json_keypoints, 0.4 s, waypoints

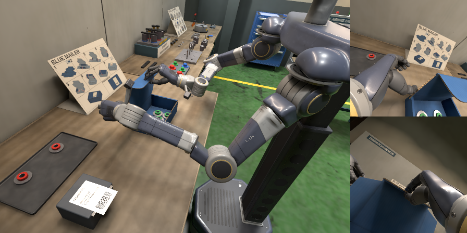R 584 -53 1083, 90 -1 -44, 44 0 90, 0, tips 15 38 124, 19 52 125, 5 52 125, -13 50 122, -27 48 109. L 673 86 1021, 7 -86 -50, -100 -8 0, 62, tips 15 -10 124, 21 -87 125, 4 -87 125, -12 -87 122, -28 -89 109. Base. Camera 379 710 1481, 7 -79 -61, -99 -14 8
{"right": {"points": [475.9, -52.6, 1136.2, 579.2, -53.4, 1074.3, 588.0, -53.4, 1092.3], "thumb": [14.9, 38.2, 123.6], "index": [18.8, 51.6, 125.0], "middle": [4.6, 51.9, 125.2], "ring": [-13.3, 49.8, 122.1], "little": [-26.7, 47.6, 108.7]}, "left": {"points": [665.1, 189.4, 1081.5, 632.5, 82.6, 1021.3, 714.2, 89.3, 1021.0], "thumb": [15.3, -9.5, 124.4], "index": [20.9, -86.5, 125.2], "middle": [3.9, -86.5, 125.3], "ring": [-12.2, -87.1, 121.5], "little": [-27.8, -89.0, 109.3]}, "base": [0.0, 0.0, 0.000]}

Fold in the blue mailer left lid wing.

{"right": {"points": [472.1, -52.2, 1092.4, 583.9, -52.5, 1047.6, 589.8, -52.5, 1066.8], "thumb": [19.0, 66.6, 109.5], "index": [19.5, 35.9, 117.1], "middle": [4.9, 43.3, 121.5], "ring": [-11.7, 43.9, 119.3], "little": [-26.7, 47.4, 108.6]}, "left": {"points": [642.3, 176.7, 1084.4, 607.4, 69.9, 1024.3, 693.2, 76.7, 1023.9], "thumb": [14.4, -5.4, 124.3], "index": [20.9, -86.7, 125.2], "middle": [3.9, -86.0, 125.2], "ring": [-12.2, -87.3, 121.5], "little": [-28.0, -90.1, 109.3]}, "base": [-0.1, -0.1, 0.000]}
